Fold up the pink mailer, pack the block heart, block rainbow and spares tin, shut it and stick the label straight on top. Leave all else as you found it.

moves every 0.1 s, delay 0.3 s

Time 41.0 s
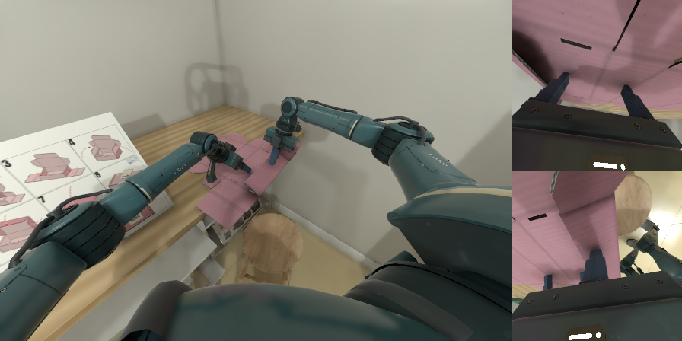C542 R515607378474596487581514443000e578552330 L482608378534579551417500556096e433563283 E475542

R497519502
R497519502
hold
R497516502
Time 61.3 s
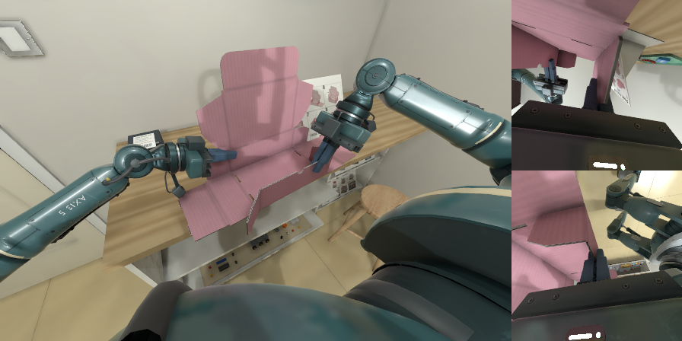C542 R536572330460588475553500415003e613546299 L485567342581529551446502584002e393569257 E475542

B495519507
B496517506
B496515506
B496512505
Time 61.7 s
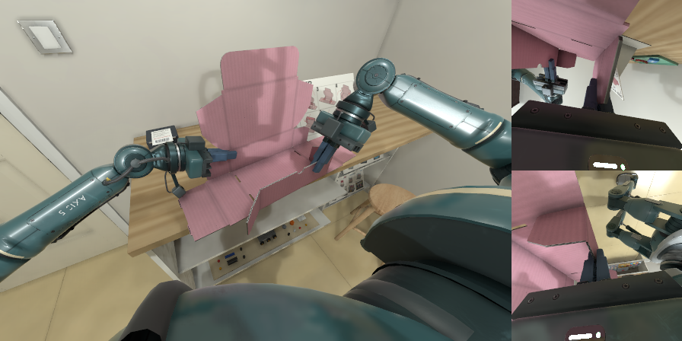C542 R536572330460588475553500415003e615546300 L485568342581529551446502584002e394569258 E475542

B497510504
B498508503
B499506503
B499504502
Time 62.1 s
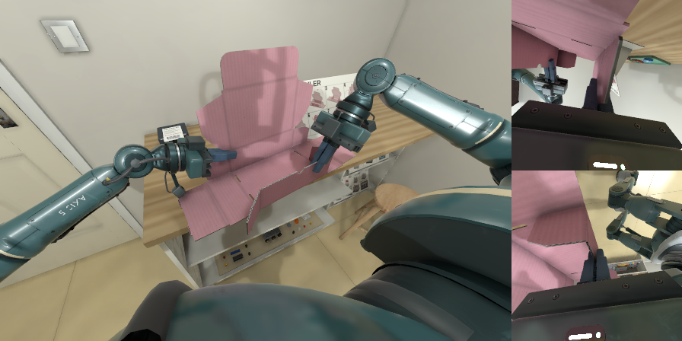C542 R536572330460588475553500415003e615546300 L485568342581529551446502584002e394569258 E475542

hold
hold
hold
hold
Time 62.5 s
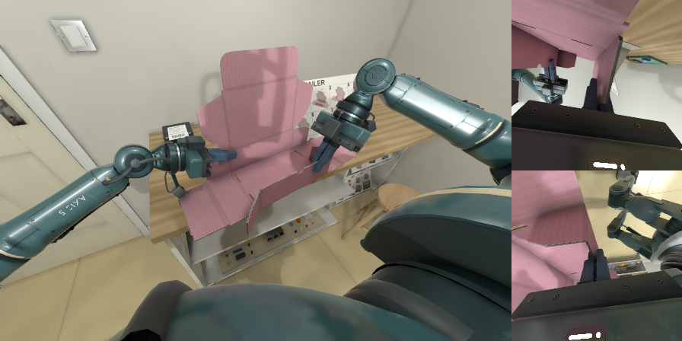C542 R536572330460588475553500415003e615546300 L485568342581529551446502584002e394569258 E475542

hold
R483500492500501500500 L483501495500502500500
R465501485500503500500 L465502490500503500500
R454502482499503500500 L454504488501504500500
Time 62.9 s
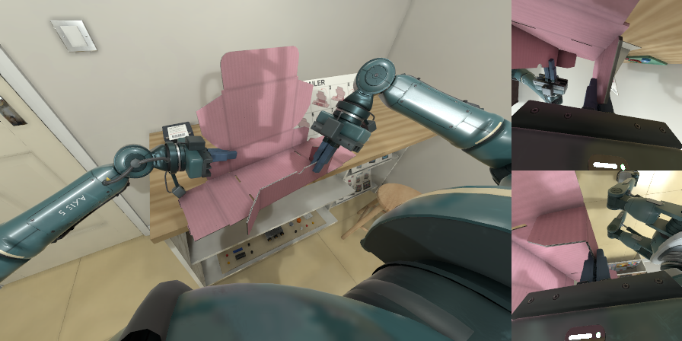C542 R536572330460588475553500415003e615546300 L485568342581529551446502584002e394569258 E475542

R453504483499503500500 L453506489501503501500
R453507484499503500500 L453508490501503501500
R453511484499502500500 L453511490501503501500
R454515485499502500500 L454515490501503501500
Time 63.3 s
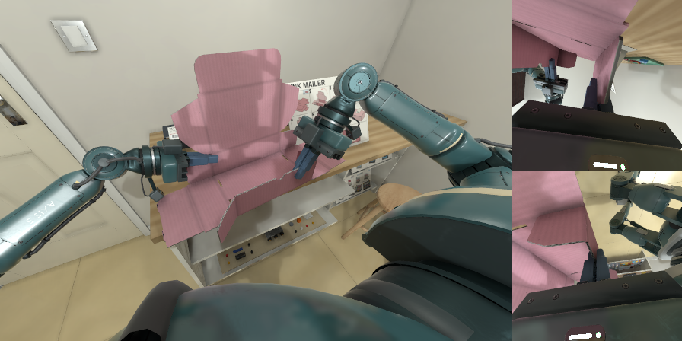C542 R521573324459589477550501413003e608554307 L471569338583529547450503587002e389571251 E475542

R456518485499502500500 L455520490501503501500
R459524486499502500500 L459525490
R462529487499502500500 L462530491500502501500
R468536488499502500500 L468537493500502501500
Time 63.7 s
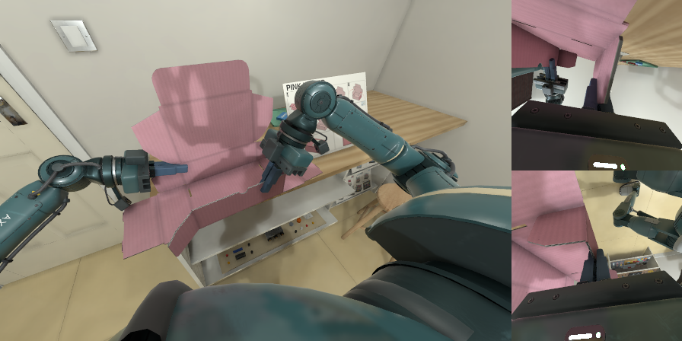C542 R503577318459589479547501412003e591564318 L454573334585529544453503588002e384574241 E475542

R475539491499502500500 L475540494501502501500
R487532495 L486532497
R496521499 L495520499
R500511500 L499510500
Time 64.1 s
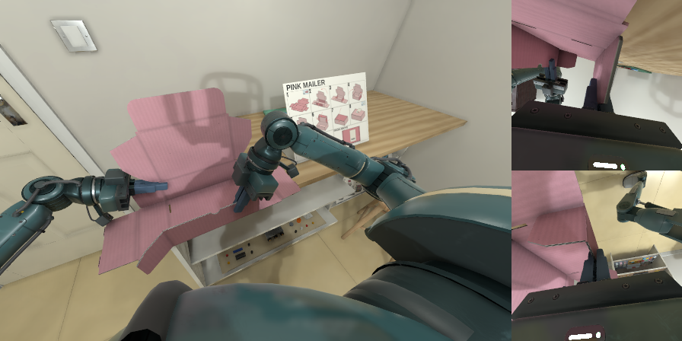C542 R486592312458589480543501410003e578573322 L437587330587529541457503590002e383578234 E475542

hold
hold
R501501500500500500521
hold
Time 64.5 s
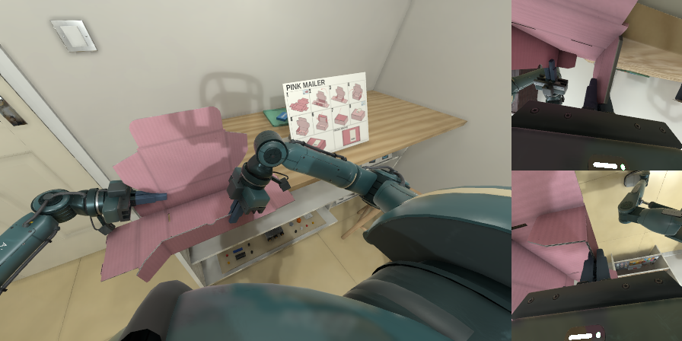C542 R483599311458588480543500410003e577578320 L434595329587529541457502590002e385581232 E475542

hold
L500501500
hold
hold
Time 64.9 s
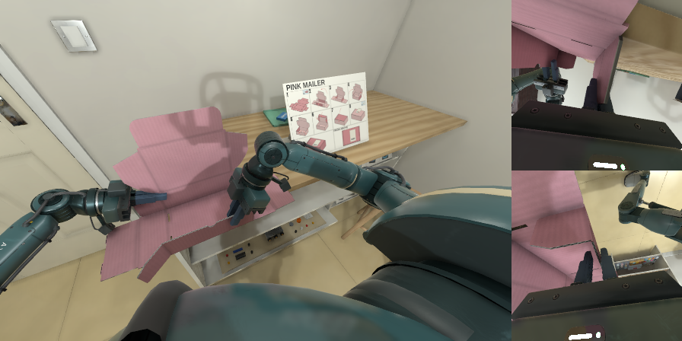C542 R484600311458588480543500410020e577578320 L434595329587529541457502590002e385581232 E475542

R500496500
R500477500
R502460502501498501500
R510469514506489508500
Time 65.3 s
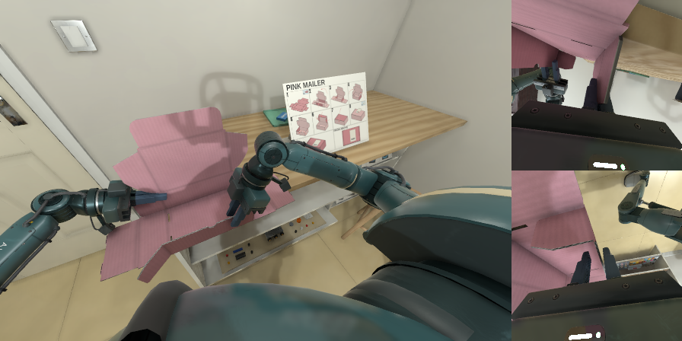C542 R484600311458588480543500410024e577578319 L434595329587529541457502590002e385581232 E475542

R520488526511480515500
R526499534513475518500
R527501535515473519500
R527502535515472520500
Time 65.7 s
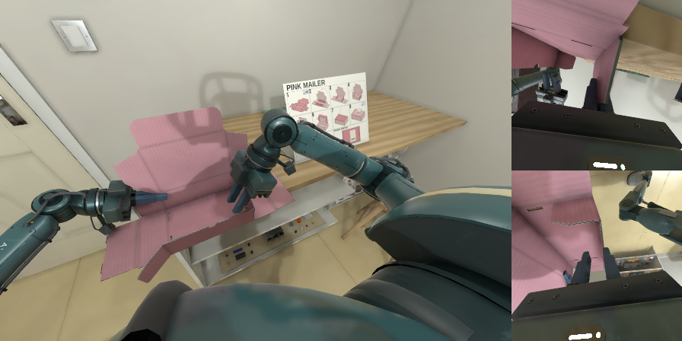C542 R485588313455587481548506413024e578574322 L435595329587529541457502590002e385581232 E475542

R527502535516472520500
R523505536520473515500
R519509536525475511500
R516512536527475508500
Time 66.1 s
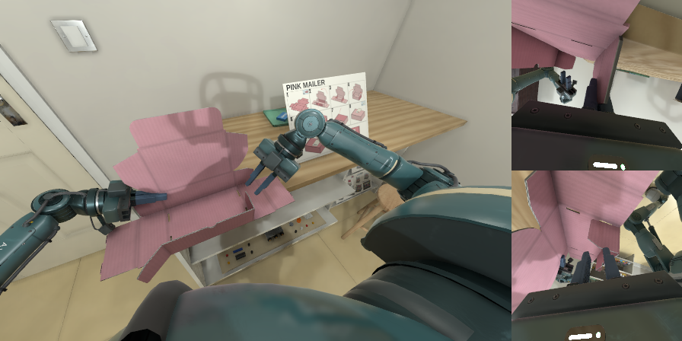C542 R498588330438575476572542445024e595571313 L434595329587529541457502590002e385581232 E475542

R515513536528476507500
R514512536529476507500
R513511533527478507500
R509507522517486504500
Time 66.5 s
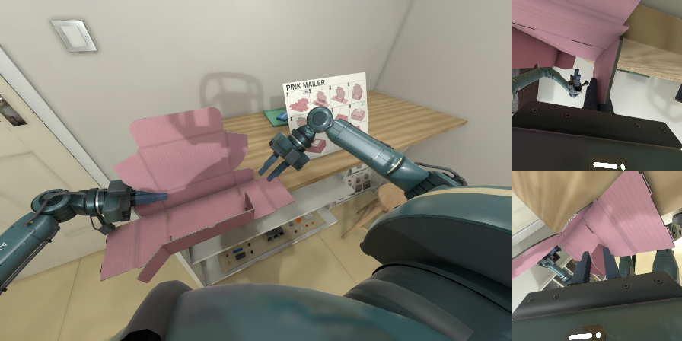C542 R506592345435573478576565493024e597572310 L434595329587529541457502590002e385581232 E475542

hold
hold
hold
hold
